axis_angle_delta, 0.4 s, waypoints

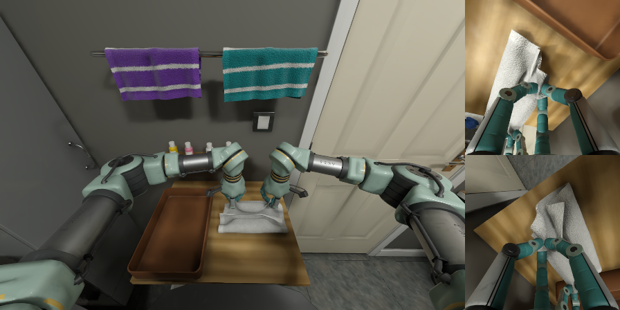R 514 -157 89, 11 1 -99, -49 87 -5, 6, tips 0 -7 147, 8 8 147, -13 6 146. L 516 -2 88, 10 0 -99, 51 86 5, 6, tips 0 5 146, 10 -9 146, -13 -7 143. Base. Head 0 35. Camera 115 -1 598, 82 0 -58, 0 -100 0

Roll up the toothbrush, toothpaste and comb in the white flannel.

right position: 4.1 -0.1 -3.7; rotation: 0.03 1.00 -0.02 2.8; gripper: 1.8; thumb: 0.0 2.1 -1.4; index: -2.8 -1.9 -2.2; middle: 2.5 -1.3 -1.8
left position: 4.1 0.0 -3.7; rotation: 0.03 1.00 0.00 3.0; gripper: 1.0; thumb: 0.0 -2.0 -1.4; index: -2.7 1.9 -2.1; middle: 1.7 0.9 -1.0
head: -0.1 0.0
